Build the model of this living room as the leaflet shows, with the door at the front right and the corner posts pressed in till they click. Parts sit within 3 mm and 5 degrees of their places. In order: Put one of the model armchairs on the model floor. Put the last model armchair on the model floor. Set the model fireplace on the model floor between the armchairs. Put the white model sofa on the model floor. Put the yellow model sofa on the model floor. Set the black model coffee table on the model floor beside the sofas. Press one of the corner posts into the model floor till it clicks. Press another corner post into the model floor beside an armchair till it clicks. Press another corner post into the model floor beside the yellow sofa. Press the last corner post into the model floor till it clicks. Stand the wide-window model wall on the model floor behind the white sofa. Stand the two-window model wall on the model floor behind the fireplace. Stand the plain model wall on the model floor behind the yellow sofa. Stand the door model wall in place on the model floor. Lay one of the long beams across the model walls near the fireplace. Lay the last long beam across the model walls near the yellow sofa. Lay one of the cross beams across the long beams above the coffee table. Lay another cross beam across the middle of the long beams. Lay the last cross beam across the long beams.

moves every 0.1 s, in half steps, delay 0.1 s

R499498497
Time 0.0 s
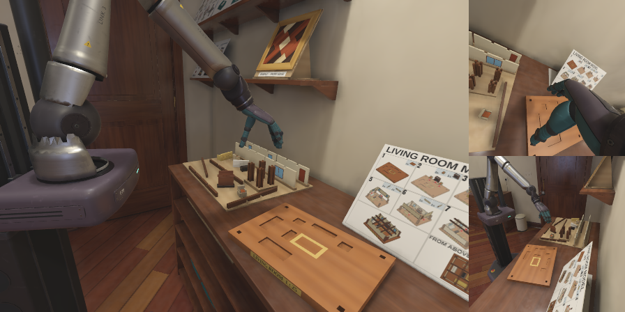C518 R522546431500600500599500513096t515488623i521606624m504606625r487607622l472604602e437437389

B500503501
B500510505
B499519511
B499529516
B499539521
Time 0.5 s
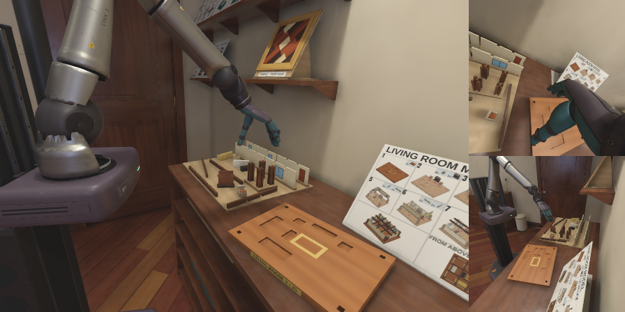C518 R521546436500600500599500514096t515488623i521606624m504606625r487607622l472604602e437437393

B498547525
B497553528
B497558531
B497562534
B496565536
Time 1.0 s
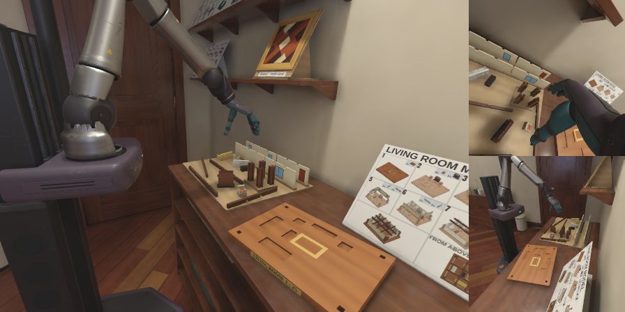C518 R506546477500600500597500525096t515488623i521606624m504606625r487607622l472604602e429437422

B496567536
B496567536
B497565535
B497561533
B497557531
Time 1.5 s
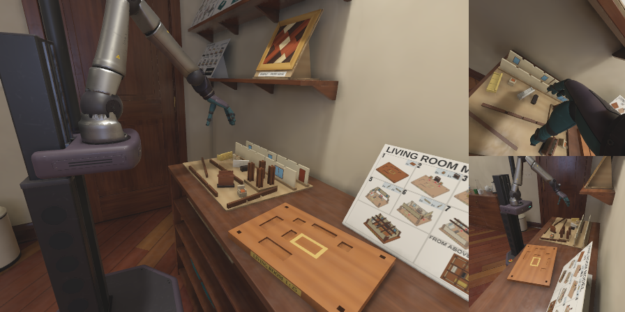C518 R485546521500600500593500536096t515488623i521606624m504606625r487607622l472604602e413437460

B497551528
B498544524
B499536519
B499527515
B500518510
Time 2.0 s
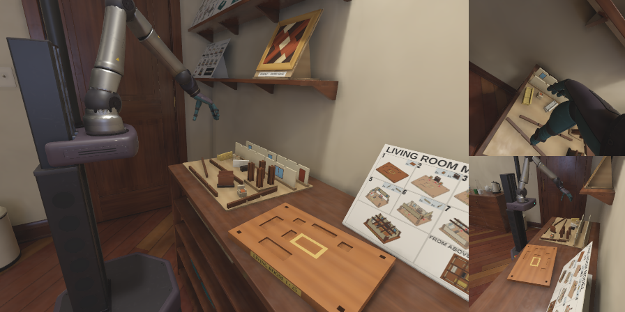C518 R463546556500600500589500546096t515488623i521606624m504606625r487607622l472604602e398437486

B500508505
hold
hold
hold
hold
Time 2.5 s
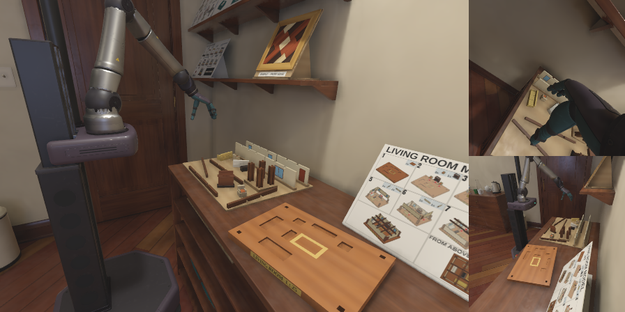C518 R460546559500600500588500547096t515488623i521606624m504606625r487607622l472604602e395437490

hold
hold
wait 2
Ri501500500r500495501
Rm501500500r500472499l501485506
Ri502500500m502500500r501440477l505454502
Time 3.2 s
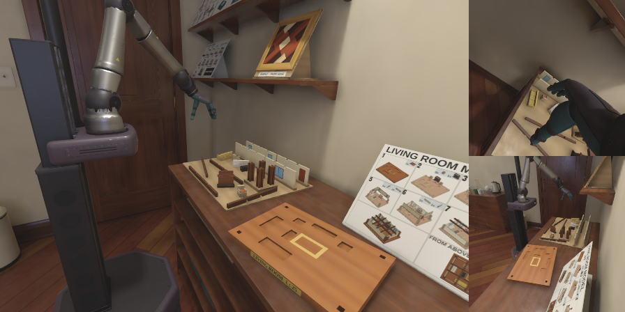C518 R460546560500600500588500547096t515488623i521606624m504606625r487607622l472604602e395437491

Rr502442452l507437477
Rr505467448l506453454
Rr502492471l504483460
Rl500499479
Rr500500498l501500496
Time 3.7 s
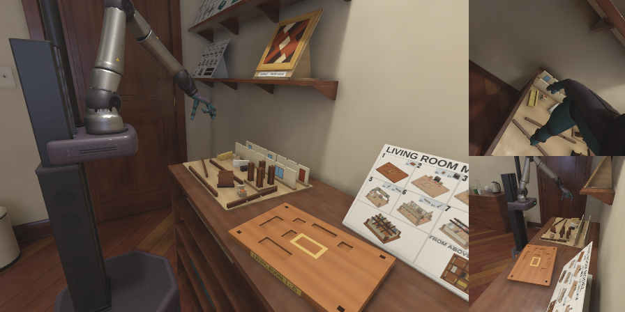C518 R460546560500600500588500547096t515488623i523606624m506606625r490540570l478538567e395437491

R500500497500502500500t500509501i501488501m500491500r500501496l501500496
R504504498500506500500t500512501i500485501m500488500
R512510497500512500500t500513501i500487500m500488500r500500498
R522520497500522500500t500512500i500489500m500488500
R532530497500530500500t500513500i500488500m500488500
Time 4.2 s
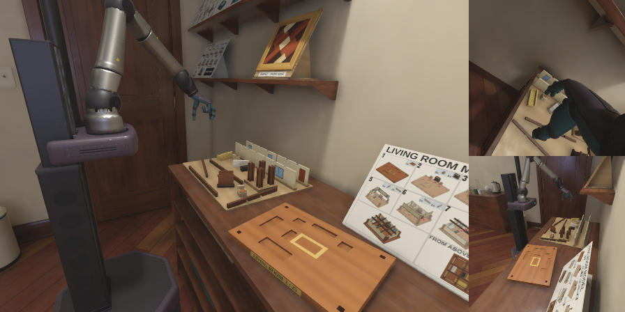C518 R460547560500600500590500545079t515499624i523591625m506595625r490540566l479539560e395437492

R542538498500540500500t500512500i500488500m500488500
R547542499501544498500t500512500i500494500m501488500
R550544498501548498500t500504500i500495500m501495500
R550546498501548498500t500502500m500495500
R550546498500548500500t500503500
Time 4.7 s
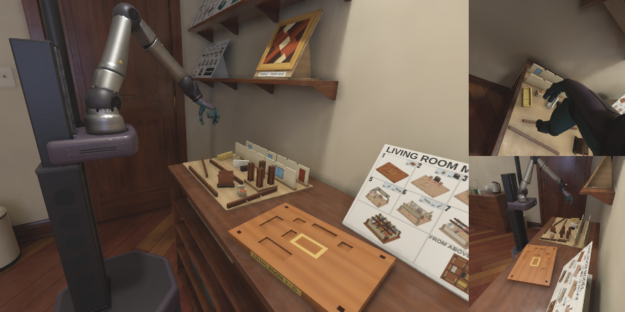C518 R468554560500600500598500521046t515516624i523577625m507578625r490540566l479539560e396443504

R550546498500548500500r500500499
R550546498500548500500t500501500m500499500r499500500
R551546497500548500500t500501500r499500500
R551546497498548499500r500500501
R551546497501548498500
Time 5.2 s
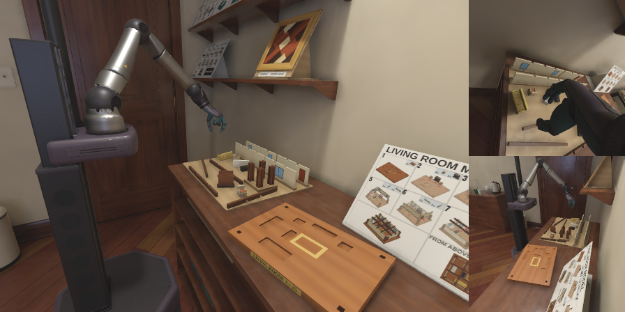C518 R478563560499600500599501488042t515518624i523575625m506575625r490540566l479539559e400453517

R550546498501548498500
R550546498501548498500
R550546498500548500500
R550546498500548500500
R550546498500548500500
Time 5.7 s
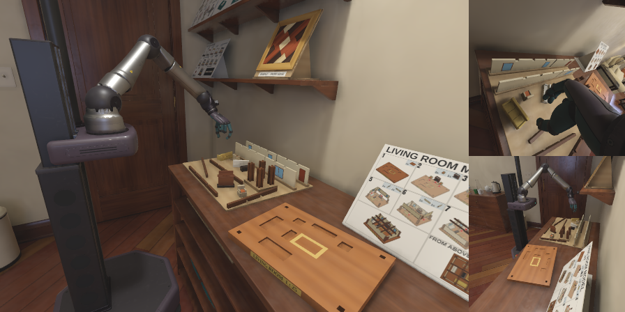C518 R489573560500600500590500456041t515519624i523575625m506575625r490540567l479539559e407466527

R550546498500548500500
R550546498500548500500
R550544498500546500500
R547544499500544500500
R542542498500540500500
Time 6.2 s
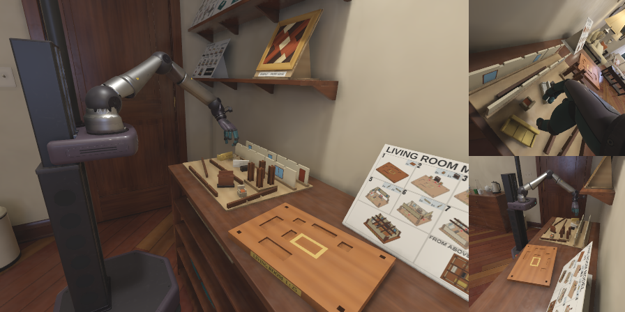C518 R499582560500600500571500429041t515519624i523575625m506575625r490540567l479539559e418482533

R535540497500536500500
R528536497501528498500
R517530498501518498500
R510522497
R502514497
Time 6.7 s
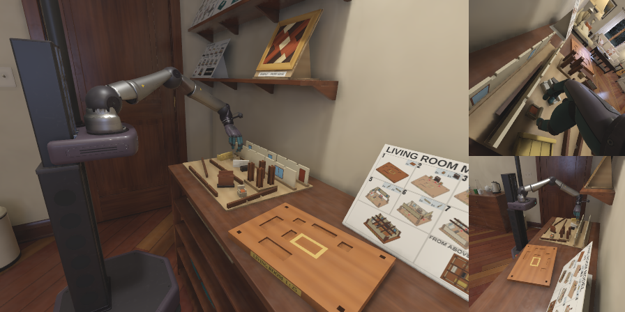C518 R506590561500600500553500415041t515519624i523575625m506575625r490540567l479539559e427497534

R501508496500502500500
R500502497
hold
hold
hold
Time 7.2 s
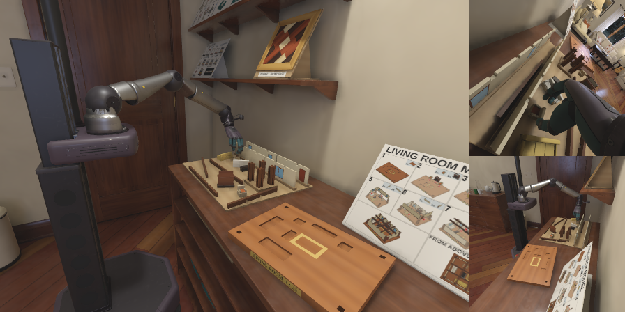C518 R506592560500600500551500414041t515519624i523575625m506575625r490540567l479539559e428499534

hold
hold
R498496496
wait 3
R500506497
R500516497502498501500
R501528498
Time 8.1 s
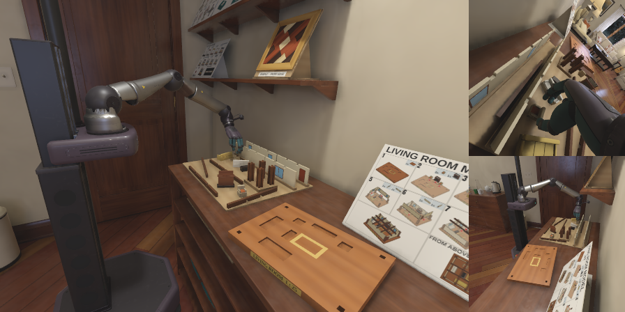C518 R506592560500600500551500414041t515519624i523575625m506575625r490540567l479539559e428499534

R501538498
R498544499
R498544499t500505500i500495500m500495500
R497536498
R500526497t500505500i500495500m500495500
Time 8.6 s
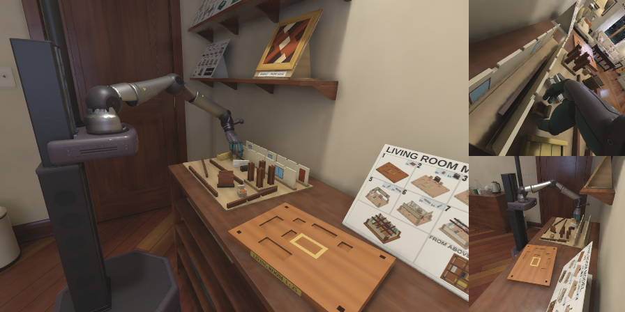C518 R506598561500600500552500414041t515519624i523575625m506575625r490540567l479539559e429504534

R500514497t500505500i500495500m500495500
Rt500504500i500495500m500495500
Rt500501500i500495500m500495500
Rt500505499i500498499m500498499r500500499
Rt501511497i500496498m500496498r500500497l500500498
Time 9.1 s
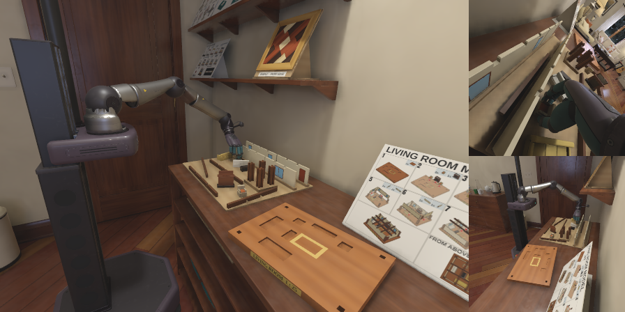C518 R506603560500600500552500414028t515524625i524567626m506567626r490540567l479539559e429507534

R498498499t501516496i499495498m500495497l501500497
R498486499r500500497
R498470496500498500500i499493499m500493498r500500497l501501497
R501448488500490500500r500500497
R503432477500480500500r500500497l500500498
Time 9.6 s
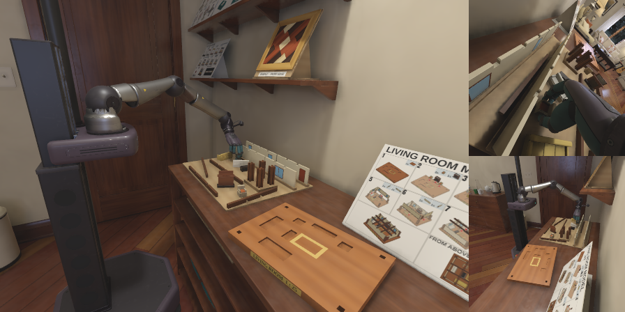C518 R506601560500600500552500415026t515526624i524567625m507568625r490540562l479540556e429506534

R506430467500470500500r500500497l500500498
R506442459500462500500
R506458454500456500500r500501497l500501498e482414478
R507468452500454500500
R505476451500452500500
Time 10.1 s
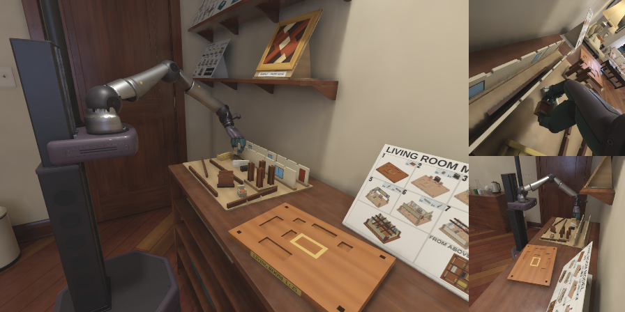C518 R508590554500600500570500429026t515526624i524567625m507567625r490540558l479540553e425489532

R507480449500450500500r499501499l500501499
R507484449500450500500
R507486449500450500500
R507486449501450498500t502514496i499493498r500502499
R507486449501450498500
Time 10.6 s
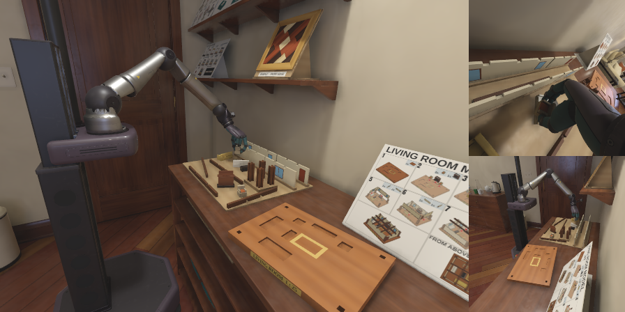C518 R509586545499600500590500456026t515526624i524567625m507567625r490541557l478541551e423477527

R507486449500450500500
R508486448500452500500
R508486448500452500500
R507486449502450501500
R508486451502450501500
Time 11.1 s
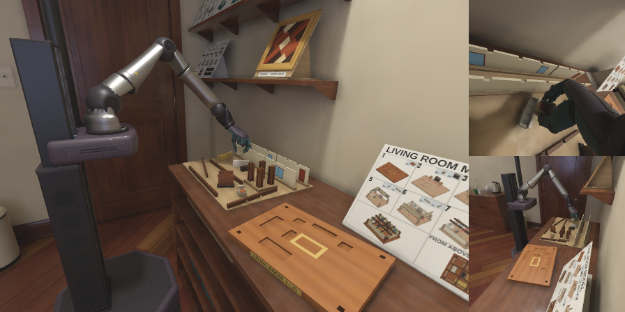C518 R511584535500600500599500488026t516526624i524567625m507567625r490543556l478541551e425468519

R508486451500450500500
R508486451501450498500
R507486449501450498500
R507486449503450500500
R507486449502450501500
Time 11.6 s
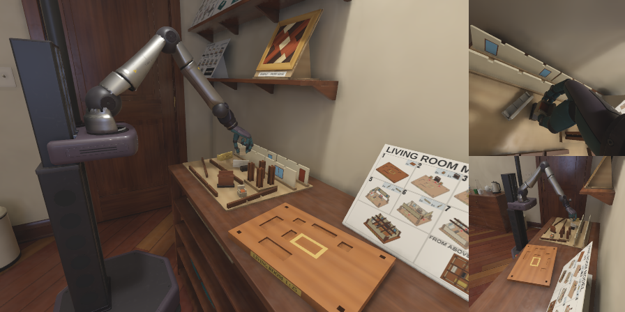C518 R513582527500600500598500519026t516526624i524567625m507567625r490543556l478541551e433461504

R508486451502452501500
R508486451500452500500
R507484452501452498500
R507484452501452498500
R510482452503452500500
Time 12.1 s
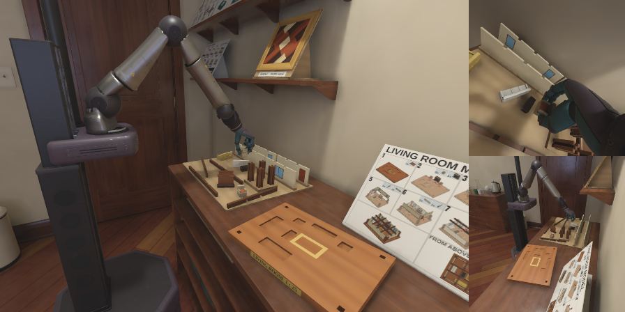C518 R514580516499600499585502553026t516526624i524567625m507567625r490543556l478541551e446458472

R514478450503452500500
R515474448504452498500
R515474448504450498500
R511478450503450500500
R508480451503450500500
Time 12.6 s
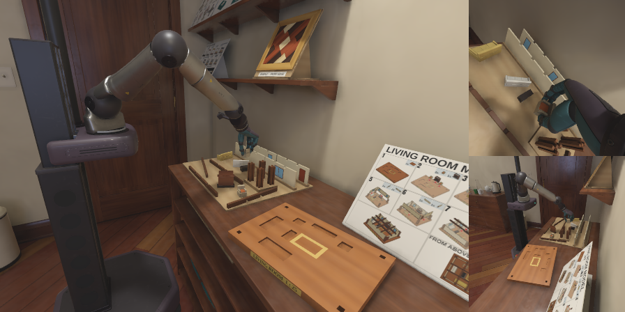C518 R516578508499600499566501576026t516526624i524567625m507567625r490543556l478541551e454477428

R508482451501450498500
R508484451501448498500
R507486452500448500500
R507486452502448501500
R505486451502450501500
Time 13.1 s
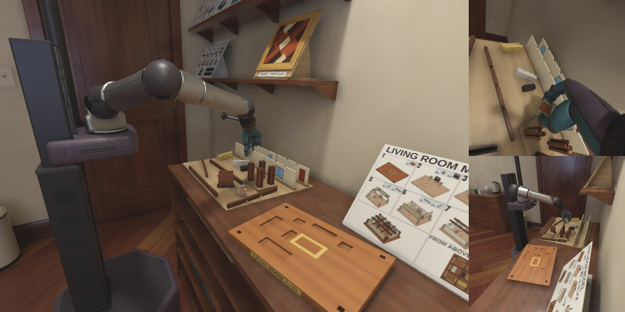C518 R519574497500600499533501594026t516526624i524567625m507567625r490543556l478541551e452497411

R505486451501450498500
R505486451501450498500e510546500
R506486454500450500500e512542507
R506486454500450500500
R507486452500450500500
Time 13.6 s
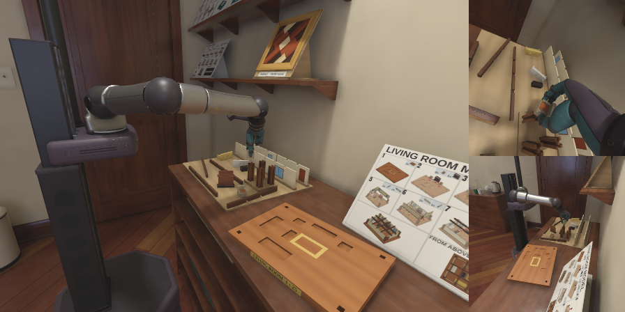C518 R520572488500600500503500600026t516526624i524567625m507567625r490543556l478541551e453508408

R507486452500450500500
R507486452500450500500
R506486454500450500500
R506488454500450500500
R507490455500452500500
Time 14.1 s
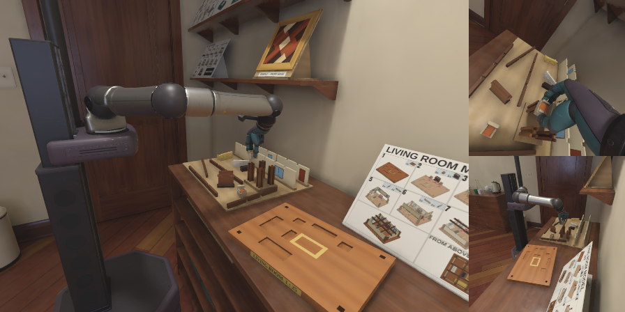C518 R522569479500600500469500595026t516526624i524567625m507567625r490543556l478541551e456511413

R506494457500454500500
R504498462497460500500
R503502467497466500500
R503508477497474500500
R502512484500484500500
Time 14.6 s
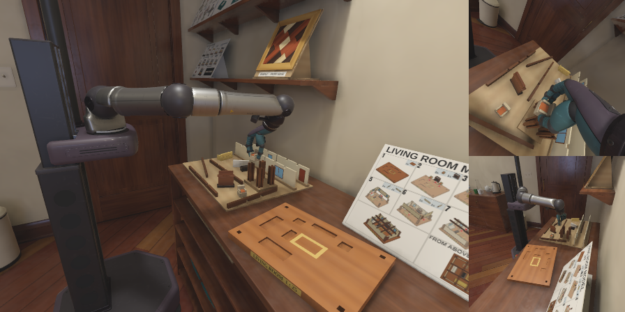C518 R524569470500600500441500581026t516526624i524567625m507567625r490543556l478541551e460512419

R499510492500490500500
hold
Rt500513497m499493497
hold
hold
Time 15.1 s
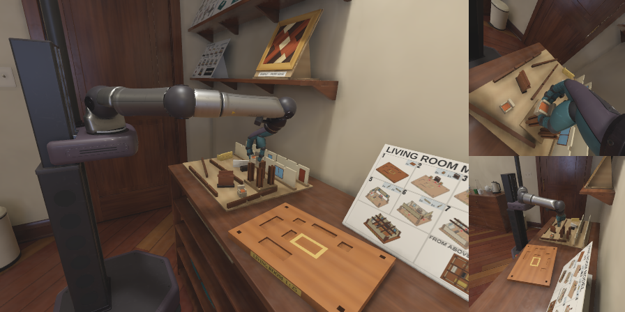C518 R524571468500600500436500577026t515526624i524567625m506567625r490543556l478541551e462513421

R499498502
hold
B500495500
B500485500
B500472500
B500459500
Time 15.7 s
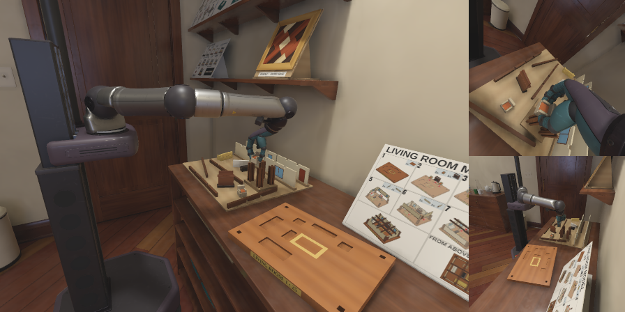C518 R525570467500600499436500577026t515526624i523567625m506567625r490543556l478541551e463513420

B500449500
B500442500
B500438500
B500436501
B500437501
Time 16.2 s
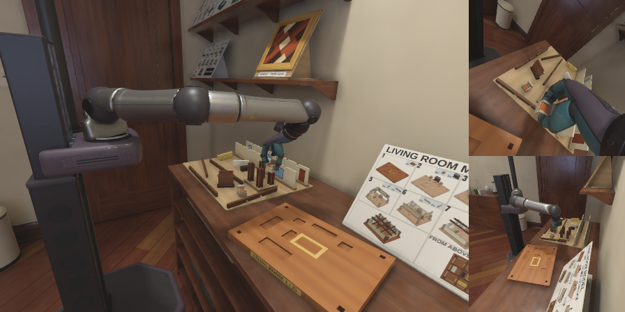C518 R536570445500600500436500577026t515526624i523567625m506567625r490543556l478541551e476513395

B500440500
B500445500
B500452500
B500463500
B500475500
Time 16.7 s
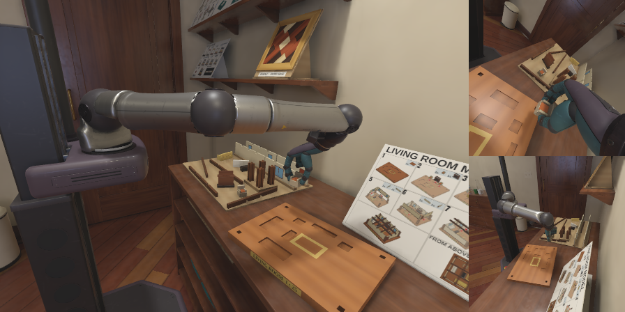C518 R552571417500600500436500577026t515526624i523567625m506567625r490543556l478541551e490513368

B500487500
hold
hold
hold
hold
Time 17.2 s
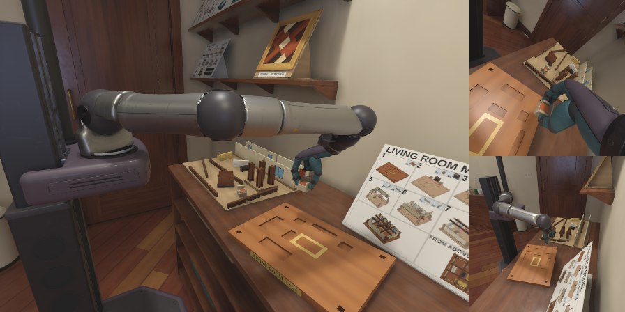C518 R556570409500600500436500577026t515526624i523567625m506567625r490543556l478541551e494513362

hold
hold
hold
R497508500
R496522499
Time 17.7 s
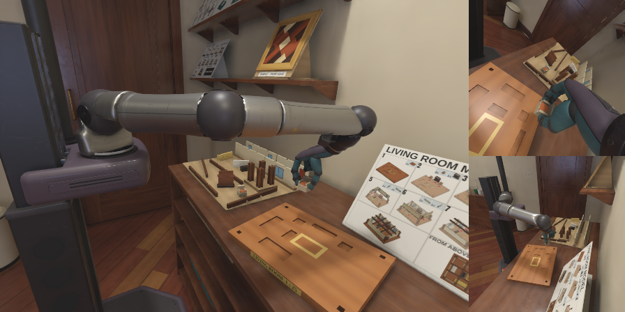C518 R556571409500600500436500577026t515526624i523567625m506567625r490543556l478541551e494513362

R496550499
R494572498
R491592498
R493598499
R493594499e501552506
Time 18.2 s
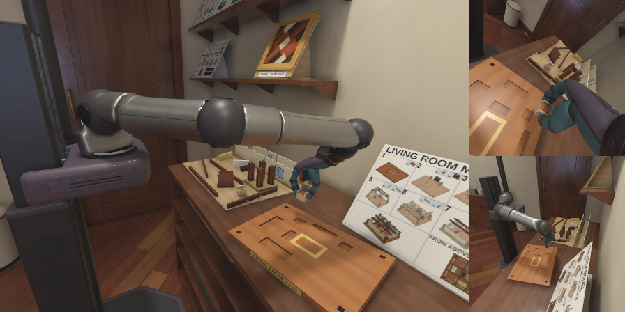C518 R556580408500600500436500577026t515526624i523567625m506567625r490543556l478541551e494517362

R496578499e498548506
R496556499e502538507
R497536500e502524507
R497520500e498512503
R497510500e502508504
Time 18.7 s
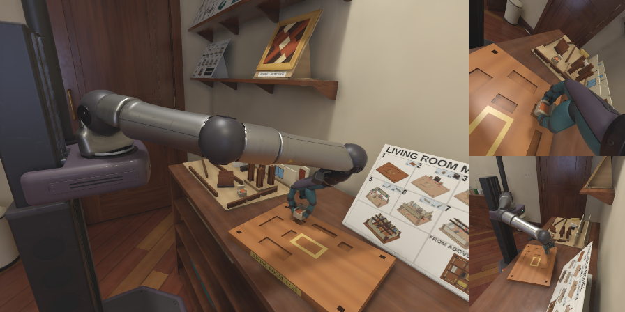C518 R555595408500600500436500577026t515526624i523567625m506567625r490543556l478541551e494525363

Re499500502
hold
hold
hold
hold
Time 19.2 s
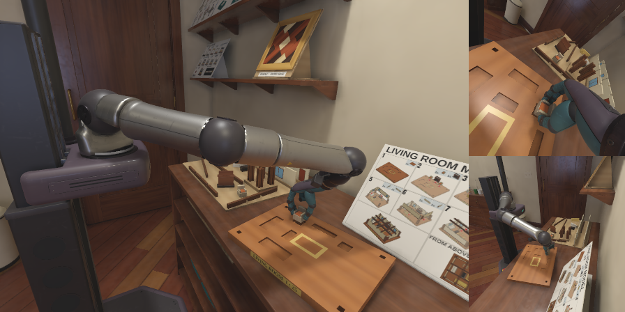C518 R555597408500600500436500577026t515526624i523567625m506567625r490543556l478541551e494526363

hold
R498498503
R496498505
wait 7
R500500500
R501502498499500502500
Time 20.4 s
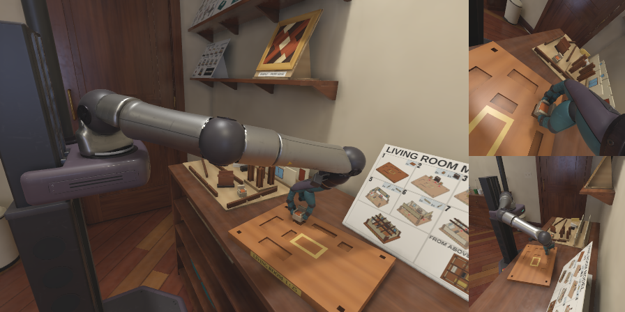C518 R555597409500600500436500577026t515526624i523567625m506567625r490543556l478541551e494526363

R501508498
R498514499
R497518500499500502500
R497518500
hold
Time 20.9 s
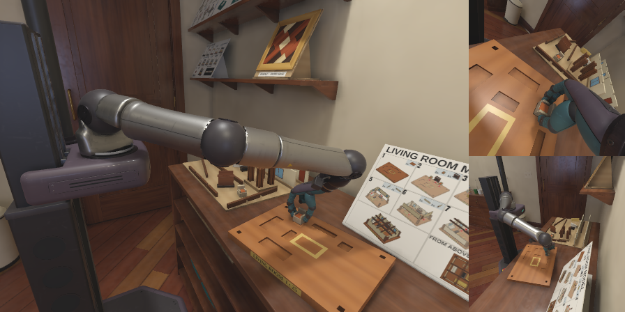C518 R555599408499600499436500577026t515526624i523567625m506567625r490543556l478541551e495527365

hold
R497502500m500494498
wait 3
Rt501511498i500495499m500496499
R499500502t500504500i500498500m500498500
Rt500499500i500501500m500501500
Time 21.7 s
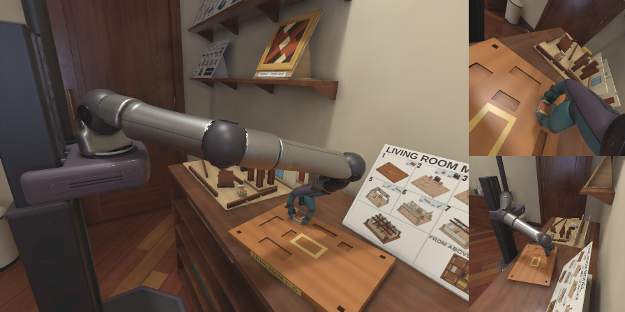C518 R555601408499600499436500577027t515525625i524567625m506567625r490543556l478541551e495528365

R497498500t500497500i500503500m500503500
R497488500t500495500i500505500m500505500
R497470500t500494500i500506500m500507500r500499502l500499502
R496440502t500496500m500505500r500498506l500498505
R493416505r500499504l500499504
R485408516500502500500r500499503e487454474
